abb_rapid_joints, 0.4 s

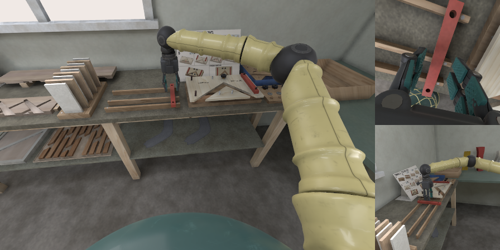R joints 103 17 83 77 103 90 55, 846 52 78, 0 -1 -100, 7 -100 1, 49. Torso joints 405. Base. Head -2 45. Camera 132 -4 494, 71 -3 -71, -4 -100 0
MoveAbsJ [103.4,16.9,82.6,76.6,102.9,89.9,54.8], vmax, fine, tool0;
g_MoveTo 49.3;
Set_torso [405.0];
Set_base [0.0,0.0,0.0];
Set_head [-2.3,44.9];

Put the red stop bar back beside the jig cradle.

MoveAbsJ [102.9,17.0,82.3,76.9,102.5,89.1,54.9], vmax, fine, tool0;
g_MoveTo 43.3;
Set_base [0.0,0.1,0.0];
